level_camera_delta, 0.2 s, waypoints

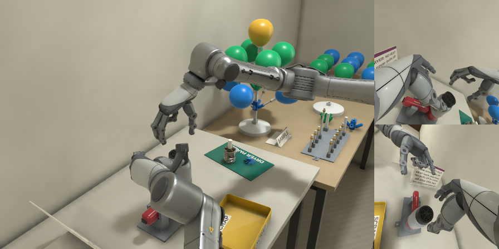R -46 469 833, 0 100 0, -92 0 -39, 75, tips 11 5 134, 26 97 136, 6 97 135, -11 43 71. L -86 459 705, 27 34 90, 96 0 -29, 62, tips 10 3 134, 16 -104 136, 7 -47 81, -11 -43 71. Base. Camera 735, -2 46 89, 100 4 0

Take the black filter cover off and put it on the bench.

R500500500500500500493t500507500i500497500m500496500r500500499 L503522506500500499494t500494501i500507501m499500500r500500499 B500500500
